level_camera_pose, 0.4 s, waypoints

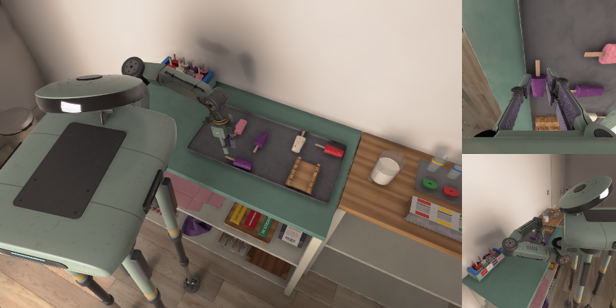R 4 1038 837, 18 98 -9, 43 0 90, 28. Base. Camera 1124, 1 79 61, 100 -2 0
R501760459518598491543500590028 B500500500

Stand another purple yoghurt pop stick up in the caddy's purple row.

R502764458520597490541501591028
